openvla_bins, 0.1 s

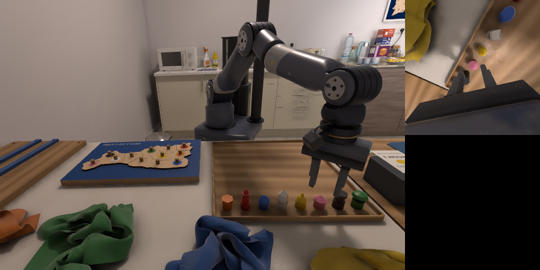R 278 115 455, 4 91 41, -72 -25 64, 40. Base. Camera 1170, -4 -91 -40

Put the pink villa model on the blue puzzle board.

128 133 131 128 128 128 92 128 128 128
